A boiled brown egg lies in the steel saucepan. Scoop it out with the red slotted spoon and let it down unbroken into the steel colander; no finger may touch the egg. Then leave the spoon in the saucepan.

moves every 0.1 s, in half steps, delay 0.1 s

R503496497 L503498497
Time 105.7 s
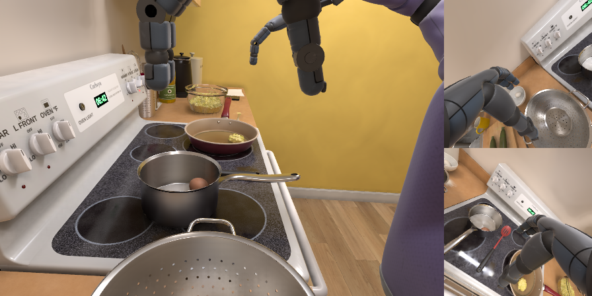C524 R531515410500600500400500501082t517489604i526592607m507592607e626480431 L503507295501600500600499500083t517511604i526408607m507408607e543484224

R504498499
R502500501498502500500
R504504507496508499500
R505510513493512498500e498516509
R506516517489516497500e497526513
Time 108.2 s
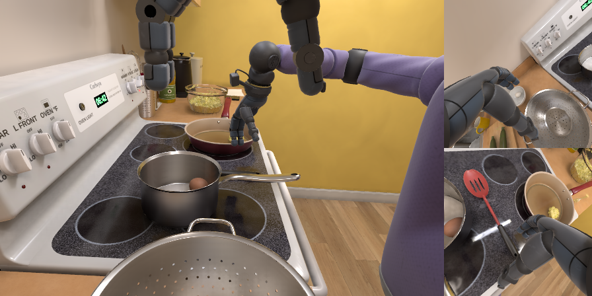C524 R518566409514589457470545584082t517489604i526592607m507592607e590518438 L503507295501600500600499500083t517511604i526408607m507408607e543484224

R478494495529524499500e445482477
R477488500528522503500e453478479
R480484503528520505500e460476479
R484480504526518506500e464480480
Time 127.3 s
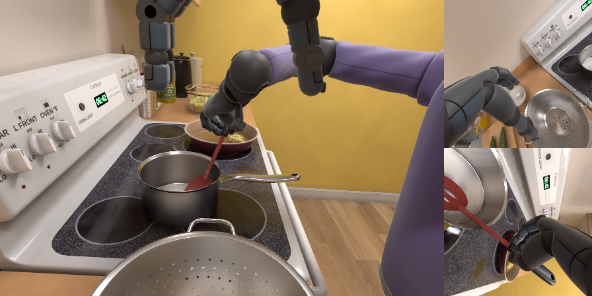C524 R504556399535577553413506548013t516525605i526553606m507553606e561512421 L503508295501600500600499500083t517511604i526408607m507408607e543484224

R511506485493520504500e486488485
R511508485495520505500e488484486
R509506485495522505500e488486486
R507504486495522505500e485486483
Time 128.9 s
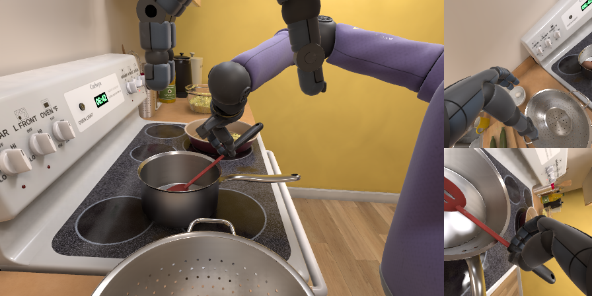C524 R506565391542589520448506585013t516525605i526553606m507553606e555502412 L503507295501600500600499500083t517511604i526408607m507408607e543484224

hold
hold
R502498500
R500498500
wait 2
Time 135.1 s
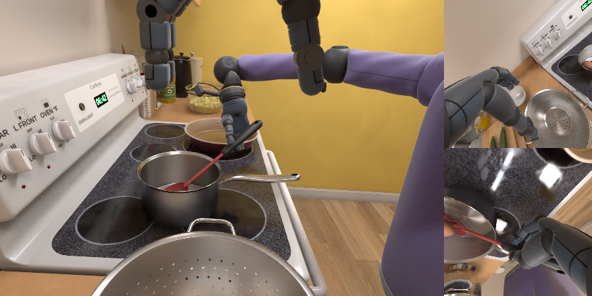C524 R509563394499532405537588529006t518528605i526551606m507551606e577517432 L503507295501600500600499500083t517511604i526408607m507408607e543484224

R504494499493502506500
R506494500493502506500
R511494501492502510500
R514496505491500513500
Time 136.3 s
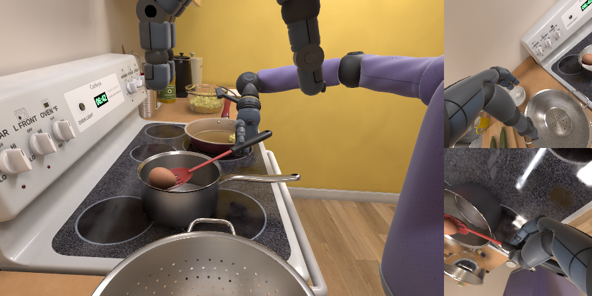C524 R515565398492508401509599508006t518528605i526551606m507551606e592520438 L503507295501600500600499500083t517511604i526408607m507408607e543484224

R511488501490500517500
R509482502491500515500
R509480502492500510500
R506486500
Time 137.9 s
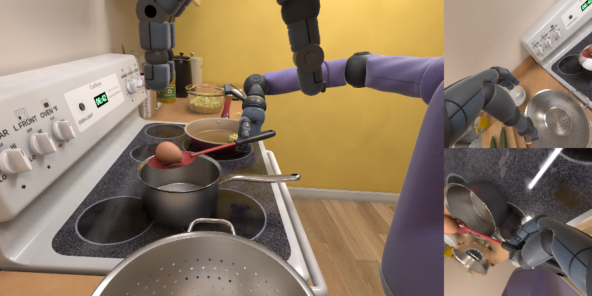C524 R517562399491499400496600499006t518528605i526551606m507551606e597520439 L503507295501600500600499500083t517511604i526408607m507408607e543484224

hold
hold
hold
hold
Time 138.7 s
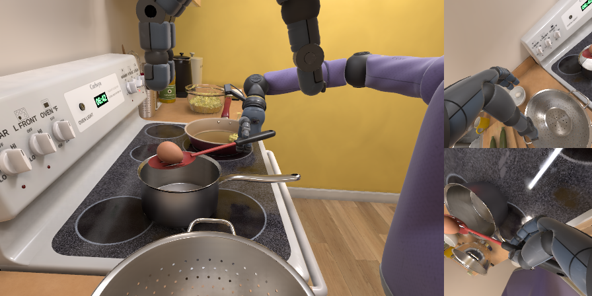C524 R517562399491499400496600499006t518528605i526551606m507551606e597520439 L503507295501600500600499500083t517511604i526408607m507408607e543484224

hold
hold
hold
hold
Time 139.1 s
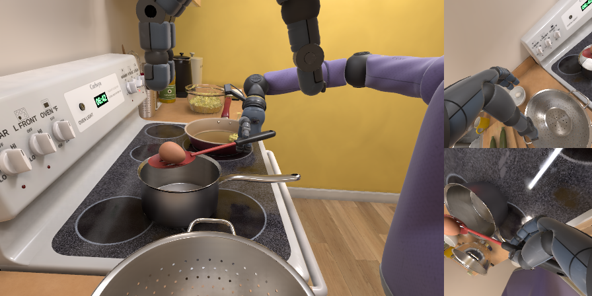C524 R517562399491499400496600499006t517528605i526551606m507551606e597520439 L503507295501600500600499500083t517511604i526408607m507408607e543484224

hold
hold
hold
hold
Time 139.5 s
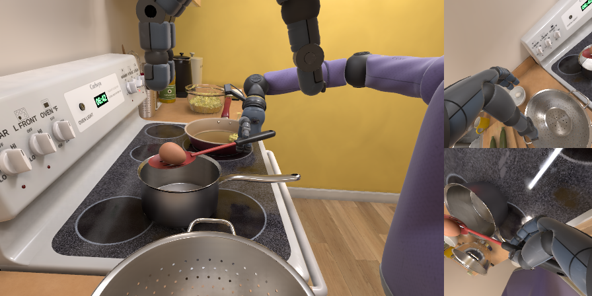C524 R517562399491499400496600500006t517528605i526551606m507551606e597520439 L503507295501600500600499500083t517511604i526408607m507408607e543484224

hold
hold
hold
hold
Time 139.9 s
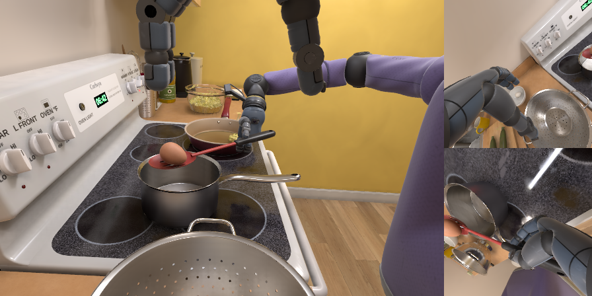C524 R517562399491499400496600500006t517528605i526551606m507551606e597520439 L503507295501600500600499500083t517511604i526408607m507408607e543484224

hold
hold
hold
hold
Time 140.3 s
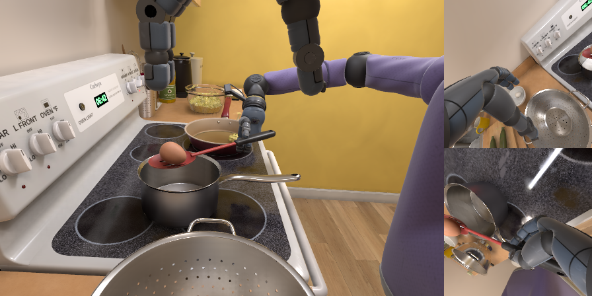C524 R517562399491499400496600500006t517528605i526551606m507551606e597520439 L503507295501600500600499500083t517511604i526408607m507408607e543484224

hold
hold
hold
hold
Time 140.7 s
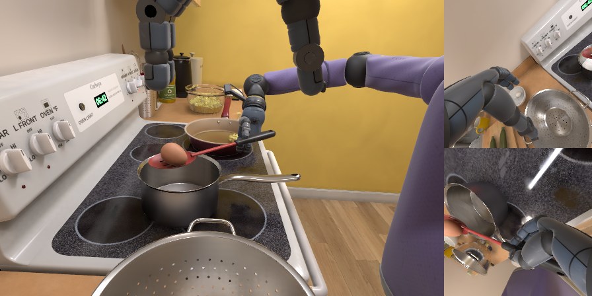C524 R517562399491499400496600500006t517528605i526551606m507551606e597520439 L503507295501600500600499500083t517511604i526408607m507408607e543484224

hold
hold
hold
hold
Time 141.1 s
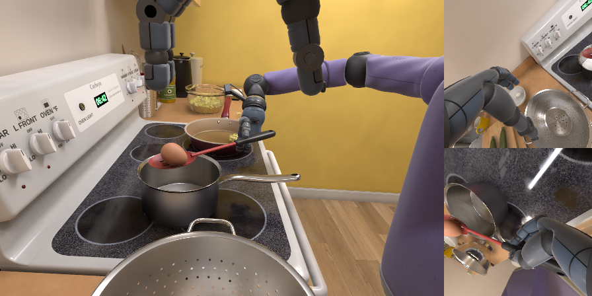C524 R517562399491499400496600500006t517528605i526551606m507551606e597520439 L503507295501600500600499500083t517511604i526408607m507408607e543484224

hold
R505486486
R506476474498498500500
R508464459496496499500
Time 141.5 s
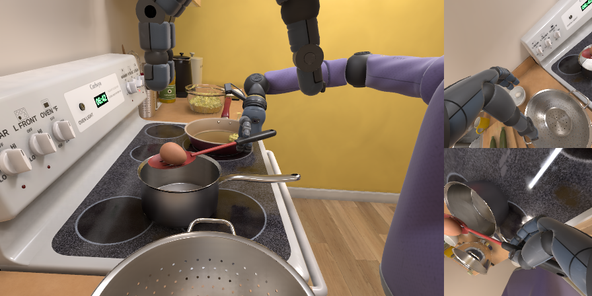C524 R517560397492499400496600499006t517528605i526551606m507551606e598520439 L503507295501600500600499500083t517511604i526408607m507408607e543484224

R509458446495496497500
R512456435498496499500
R514460426498494499500
R514472418498494499500
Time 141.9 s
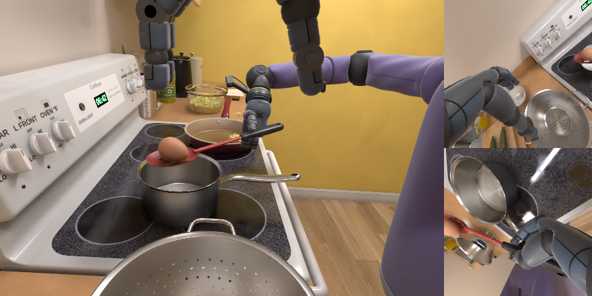C524 R519552386495497400498600497006t517528605i526551606m507551606e598519440 L503507295501600500600499500083t517511604i526408607m507408607e543484224

R514484410498494500500
R515490403499492502500e469496493
R516492399500492500500
R514492400500492500500
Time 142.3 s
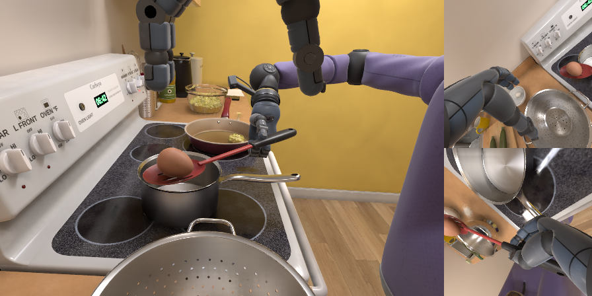C524 R522550366500496400499600496006t517528605i526551606m507551606e595519439 L503508295501600500600499500083t517511604i526408607m507408607e543484224

R516496399500492500500
R516498401500492502500
R514500401500492502500
R512508410500494500500
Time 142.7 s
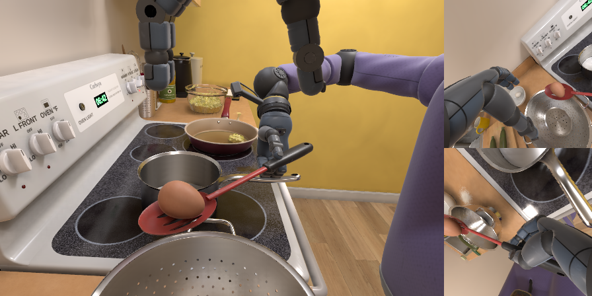C524 R525549345506497400499600496006t517528605i526551606m507551606e585519436 L503507295501600500600499500083t517511604i526408607m507408607e543484224

R512516418500494498500e446502473
R511520429500496500500
R509520438500496500500
R508518450500496500500
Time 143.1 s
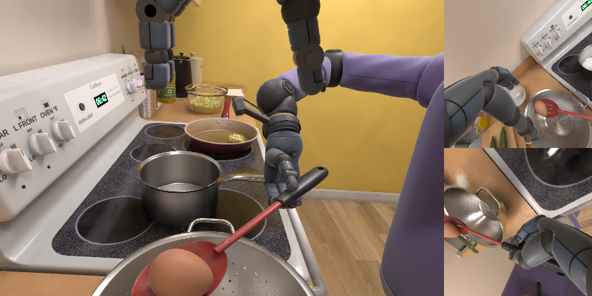C524 R527553328510497401500600497006t517528605i526551606m507551606e573519430 L503507295501600500600499500083t517511604i526408607m507408607e543484224

R506512466
R503504481
R502500493500500500500
hold
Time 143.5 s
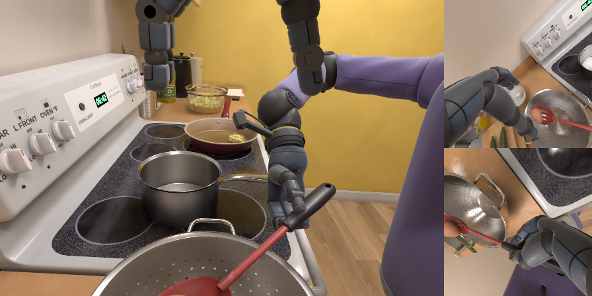C524 R527556322511497401501600497006t517528605i526551606m507551606e568521426 L503507295501600500600499500083t517511604i526408607m507408607e543484224

hold
R504496499
hold
R499502496502500500500
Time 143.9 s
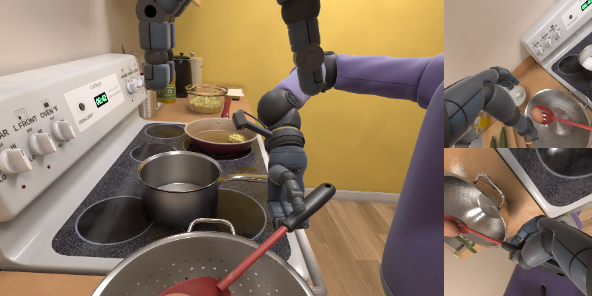C524 R527556322511497401501600497006t517528605i526551606m507551606e568521426 L503507295501600500600499500083t517511604i526408607m507408607e543484224

R494510491503498497500
R491516488504498493500
R491514488510500489500
R493506489513500486500
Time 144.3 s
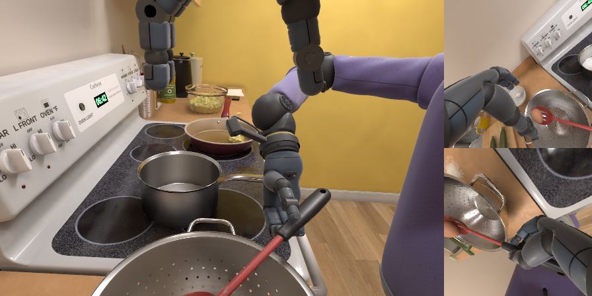C524 R525559321512500401506600500006t517528605i526551606m507551606e565521424 L503507295501600500600499500083t517511604i526408607m507408607e543484224

R493496489516500483500
R495490489518500483500
R496488491518500483500
R499488494516500483500
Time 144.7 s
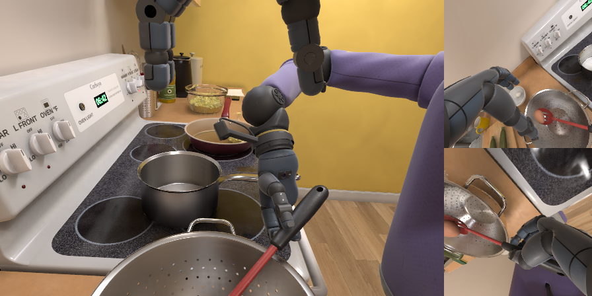C524 R524559319513511401518598513006t517528605i526551606m507551606e560518419 L503507295501600500600499500083t517511604i526408607m507408607e543484224

R501490498515500486500
R504490501512500489500
R504488501512500489500
R504490501510500491500
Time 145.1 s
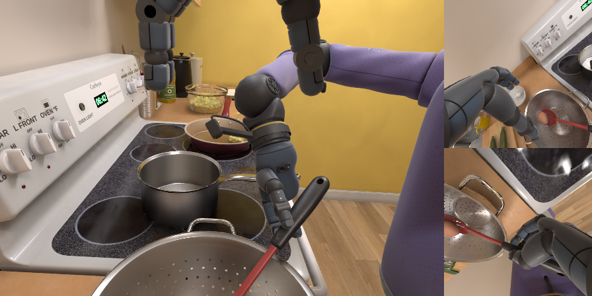C524 R523558319514520403528593523006t517528605i526551606m507551606e556514415 L503507295501600500600499500083t517511604i526408607m507408607e543484224

R507492502508500492500e491486488
R510494506506500492500e497486495
R510492508507500494500
R512490507507500494500
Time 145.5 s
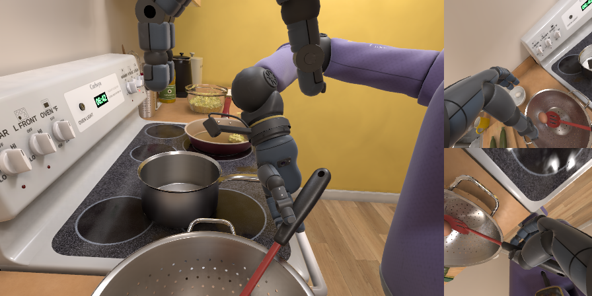C524 R524557320516525405535589529006t517528605i526551606m507551606e555511414 L503507295501600500600499500083t517511604i526408607m507408607e543484224

R512488505508500492500
R510484506508498492500
R510480506508498492500
R510480508507500494500
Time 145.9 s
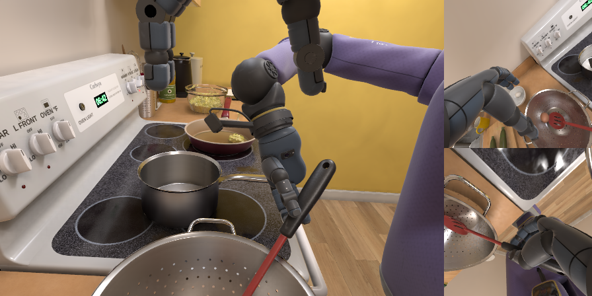C524 R526555322518530406540585535006t517528605i526550606m507550606e555508413 L503507295501600500600499500083t517511604i526408607m507408607e543484224

R513482509503500497500
R518484514497500503500
R523484519490500509500
R523472519488500511500
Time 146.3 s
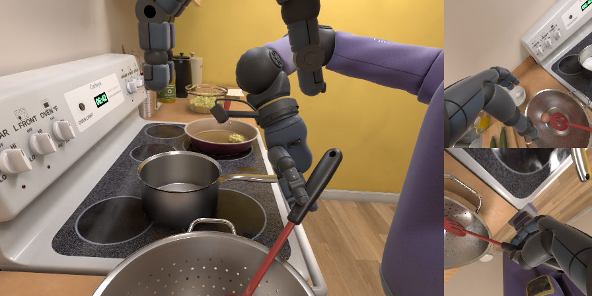C524 R529551324518530406540584535006t517528605i526551606m507551606e557507415 L503507295501600500600499500083t517511604i526408607m507408607e543484224

R518452516490500511500
R518440514490500511500
R523444519488500511500
R526456522487498514500
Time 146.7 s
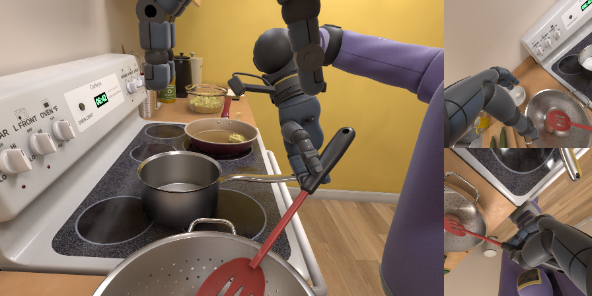C524 R533541328516524404533590528006t517528605i526551606m507551606e564506422 L503507295501600500600499500083t517511604i526408607m507408607e543484224

R526474522485498514500
R520488514488500511500
hold
hold
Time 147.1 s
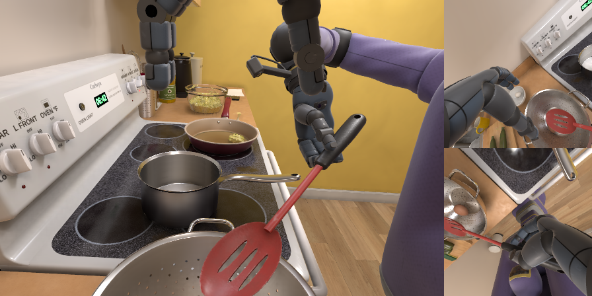C524 R537537332514517402525595520006t517528605i526551606m507551606e572507428 L503507295501600500600499500083t517511604i526408607m507408607e543484224

R501498498
hold
hold
hold
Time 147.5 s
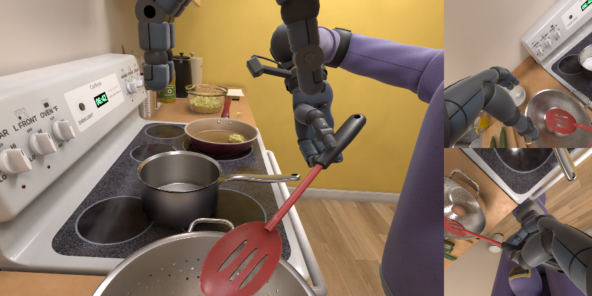C524 R537537332514517402525595520006t517528605i526551606m507551606e573507429 L503507295501600500600499500083t517511604i526408607m507408607e543484224

hold
R502498500
hold
hold
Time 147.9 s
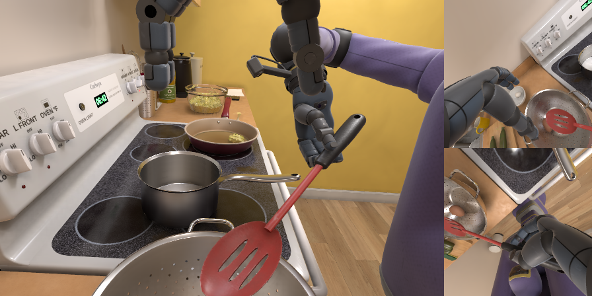C524 R537537333514517402525595520006t517528605i526551606m507551606e573507429 L503507295501600500600499500083t517511604i526408607m507408607e543484224

hold
hold
hold
hold
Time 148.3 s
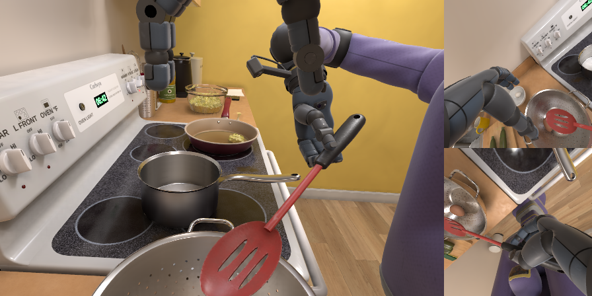C524 R537537333514517402525595520006t517528605i526551606m507551606e573507429 L503507295501600500600499500083t517511604i526408607m507408607e543484224

hold
hold
hold
hold
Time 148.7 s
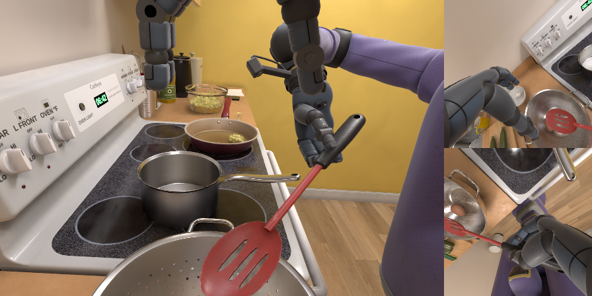C524 R537537333514517402525595520006t517528605i526551606m507551606e573507429 L503507295501600500600499500083t517511604i526408607m507408607e543484224

hold
hold
hold
hold
